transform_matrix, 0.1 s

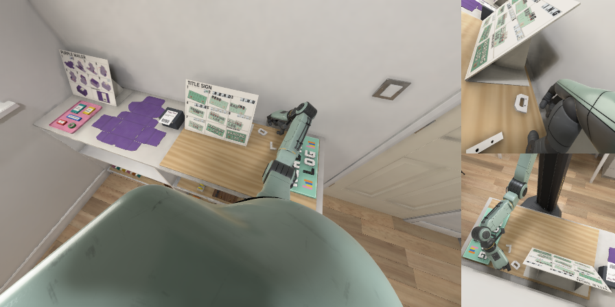R 730 247 67, 0 -1 -100, 35 94 0, 35, tips 20 19 135, 20 94 137, 8 53 89, -13 48 80. Base. Head 41 58. Camera 82 44 792, 40 34 -85, 65 -76 0
matrix: -0.938 0.347 0.005 0.730 0.347 0.938 -0.006 0.247 -0.006 -0.004 -1.000 0.067; gripper: 0.035; thumb: 0.020 0.019 0.135; index: 0.020 0.094 0.137; middle: 0.008 0.053 0.089; ring: -0.013 0.048 0.080
base: 0.000 0.000 0.000
head: 0.708 1.018

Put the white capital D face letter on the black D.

matrix: -0.979 0.204 -0.001 0.720 0.204 0.979 0.001 0.274 0.002 0.001 -1.000 0.066; ring: -0.013 0.048 0.079
